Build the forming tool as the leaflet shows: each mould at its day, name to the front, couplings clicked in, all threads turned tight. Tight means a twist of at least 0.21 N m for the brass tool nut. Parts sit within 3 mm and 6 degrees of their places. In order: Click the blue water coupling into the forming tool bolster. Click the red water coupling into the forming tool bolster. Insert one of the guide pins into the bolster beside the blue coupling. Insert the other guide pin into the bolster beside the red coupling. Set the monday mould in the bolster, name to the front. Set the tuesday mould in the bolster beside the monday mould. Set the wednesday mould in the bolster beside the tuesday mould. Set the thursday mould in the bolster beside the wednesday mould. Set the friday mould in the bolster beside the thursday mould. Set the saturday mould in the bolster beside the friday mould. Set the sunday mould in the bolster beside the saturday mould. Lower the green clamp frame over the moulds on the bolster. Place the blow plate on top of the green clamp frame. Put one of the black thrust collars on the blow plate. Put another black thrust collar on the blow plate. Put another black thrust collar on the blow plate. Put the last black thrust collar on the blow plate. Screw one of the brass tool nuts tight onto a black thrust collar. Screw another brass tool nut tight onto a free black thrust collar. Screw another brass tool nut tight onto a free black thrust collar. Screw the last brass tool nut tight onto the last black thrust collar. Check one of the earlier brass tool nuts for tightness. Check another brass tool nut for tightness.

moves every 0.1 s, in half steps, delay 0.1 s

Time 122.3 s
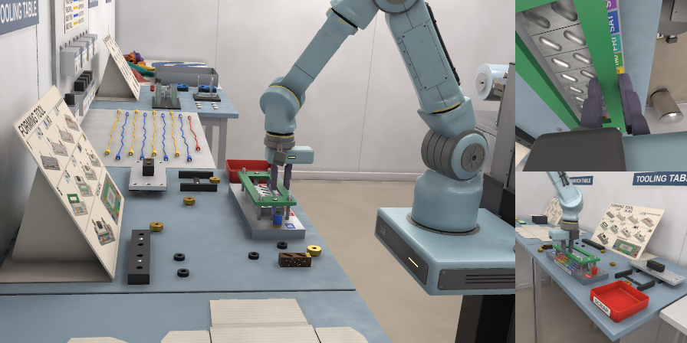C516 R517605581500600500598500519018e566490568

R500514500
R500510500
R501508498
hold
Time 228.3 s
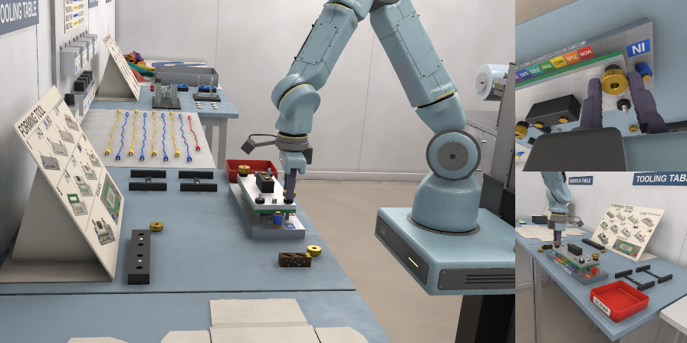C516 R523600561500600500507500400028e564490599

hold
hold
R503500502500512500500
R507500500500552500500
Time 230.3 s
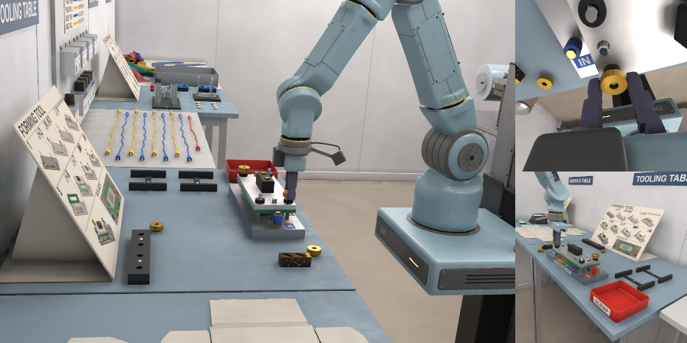C516 R523600554499600500512500599027e573487570

R485502504500612500500
R487502508500616500500
R489502509500614500500
R491502513500616500500
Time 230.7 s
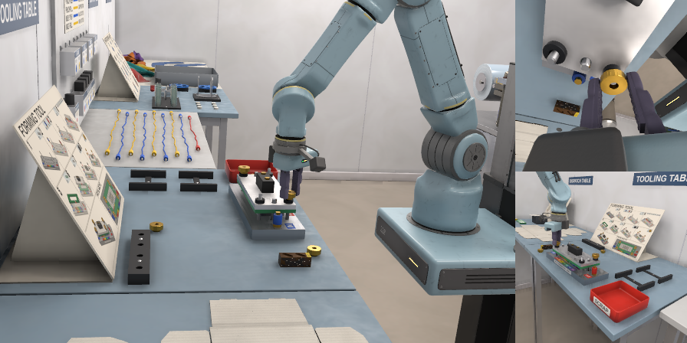C516 R521601555500600500582501557027e573488564

R495502514500614500500
R497502515500612500500
R501502516500614500500
R504502515500616500500
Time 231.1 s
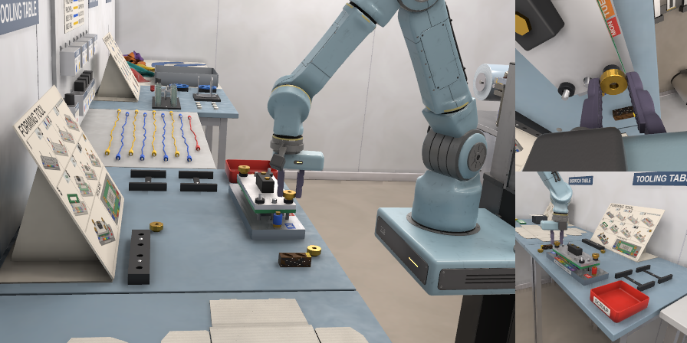C516 R520601558499600499597500476027e574489558

R508502513501614498500
R509502511501614498500
R513502509501614498500
R515502506500614500500
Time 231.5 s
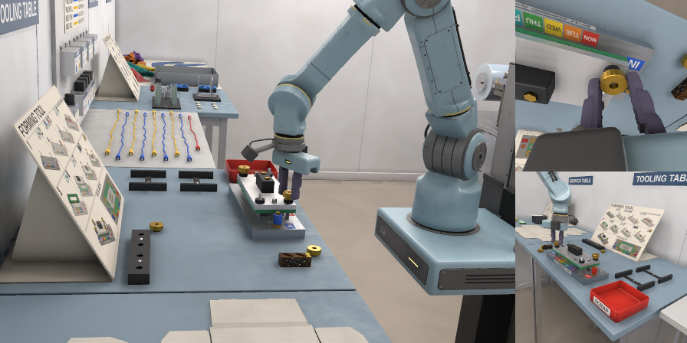C516 R521601560499600500546500411027e577491550

R515500503500612500500e516512460
R517500500501616498500e516516453
R514500497501604498500
R509500497500564500500
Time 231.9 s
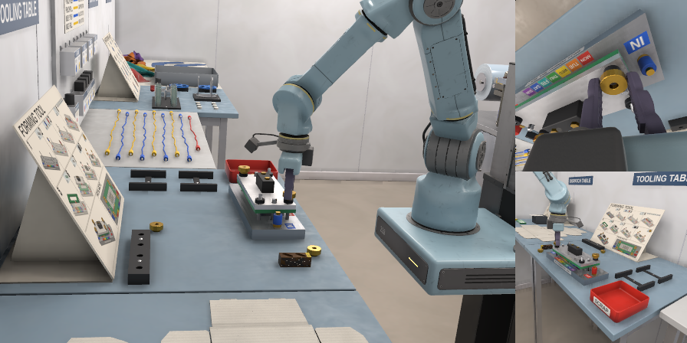C516 R524601561499600500476499403027e579493543

hold
hold
hold
R500500500
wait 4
R500500500500500500510
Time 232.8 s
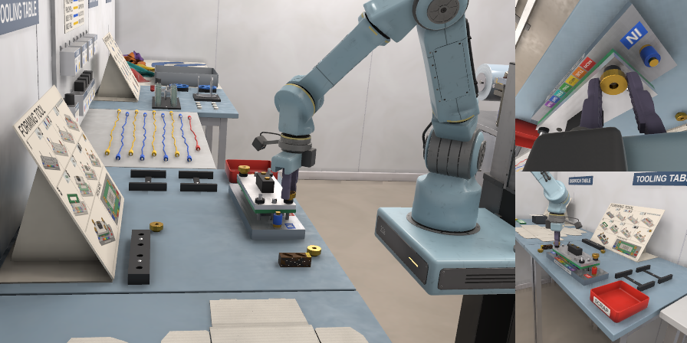C516 R524601561499600500459499409027e580495539

R500500500500500500508
hold
hold
R499500502500480500500
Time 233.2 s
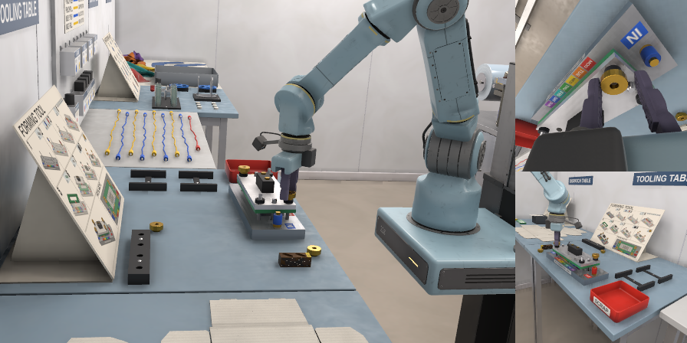C516 R524601561499600500459499409035e580495539

R494500505500436500500
R490500508500400500500
R485500504500388500500
R485500497500388500500
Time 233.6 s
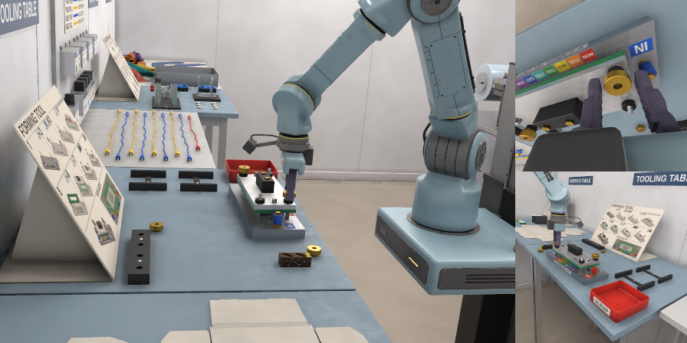C516 R523601562499600500511500401035e578492545

R486500493500388500500
R485500490500386500500
R489500488500388500500
R493500485498390499500
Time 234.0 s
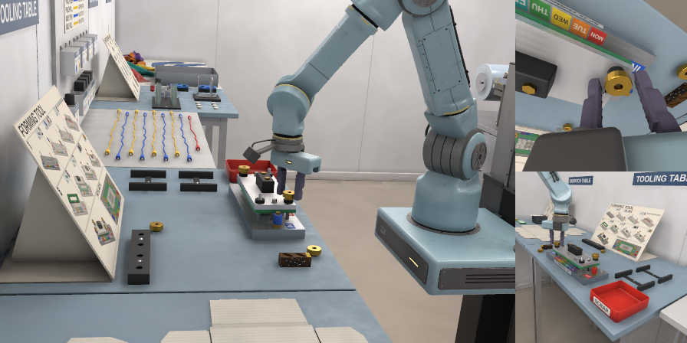C516 R519601560499600500587501451035e574490556

R496498485498386499500
R499500484500388500500
R503500482500388500500
R506500485500388500500
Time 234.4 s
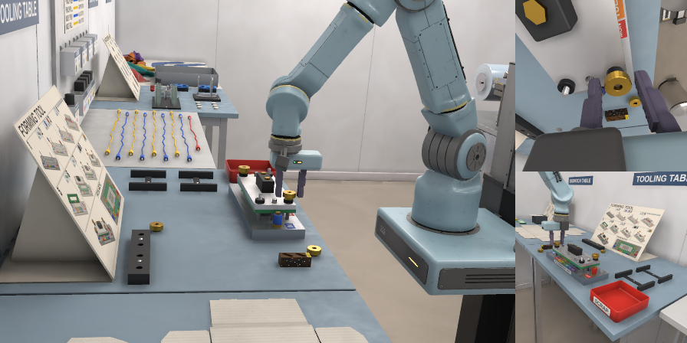C516 R519601556499600499595501533035e572488562

R509500487500388500500
R512500489500386500500
R514500490500386500500
R516500494500388500500
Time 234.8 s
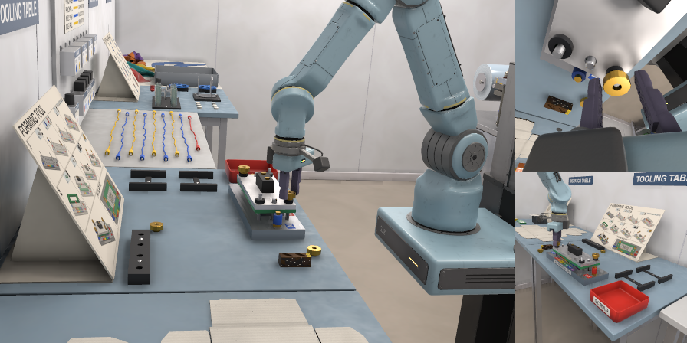C516 R521601554500600499547501588035e572488567

R516500499500390500500
R516500501500388500500
R517500504500388500500
R514500507500390500500
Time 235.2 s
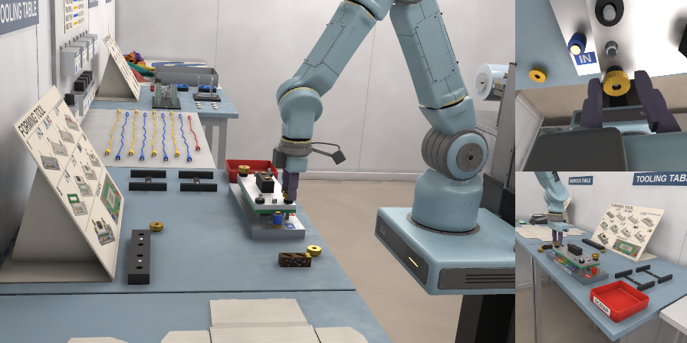C516 R525601554500600500455500589035e572486575

R512500511500390500500
R510500514500388500500
R507500515500386500500
R503500517500388500500
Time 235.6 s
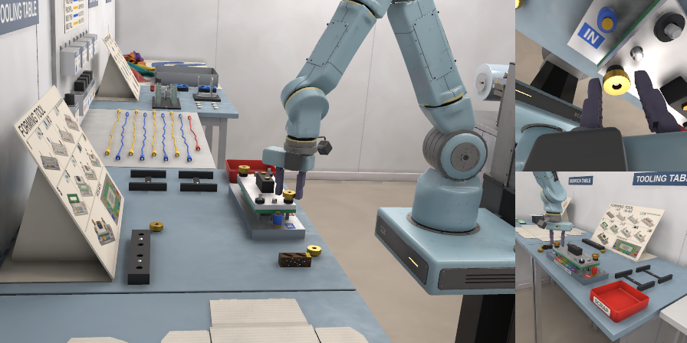C516 R527601556499600500407499537035e571486580

R500500517498388499500
R497500518498388499500
R494500515500388500500
R489500512500388500500
